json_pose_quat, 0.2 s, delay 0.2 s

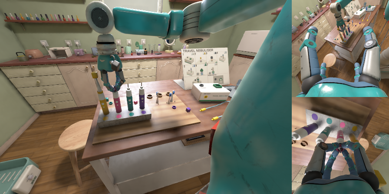R 457 -246 168, 0 1 -100, 91 42 1, 14, tips 0 -13 122, 13 0 123, 0 14 123, -14 0 123. L 398 173 420, 14 -91 -40, -86 -31 40, 126, tips 0 73 123, 73 0 123, 0 -73 123, -73 0 123. Base. Head -49 33. Camera 134 -67 349, 55 -63 -55, -75 -66 0
{"right": {"position": [0.457, -0.246, 0.168], "rotation": [0.001, -0.538, -0.843, -0.004], "gripper": 0.014, "thumb": [0.000, -0.013, 0.122], "index": [0.013, 0.000, 0.123], "middle": [0.000, 0.014, 0.123], "ring": [-0.014, 0.000, 0.123]}, "left": {"position": [0.398, 0.173, 0.420], "rotation": [0.440, 0.740, -0.389, 0.328], "gripper": 0.126, "thumb": [0.000, 0.073, 0.123], "index": [0.073, 0.000, 0.123], "middle": [0.000, -0.073, 0.123], "ring": [-0.073, 0.000, 0.123]}, "base": [0.000, 0.000, 0.000], "head": [-0.854, 0.577]}

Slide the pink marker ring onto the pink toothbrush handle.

{"right": {"position": [0.456, -0.246, 0.164], "gripper": 0.000, "thumb": [0.000, 0.004, 0.112], "index": [-0.012, 0.000, 0.106], "middle": [0.000, -0.011, 0.107], "ring": [0.010, 0.000, 0.108]}, "head": [-0.851, 0.576]}
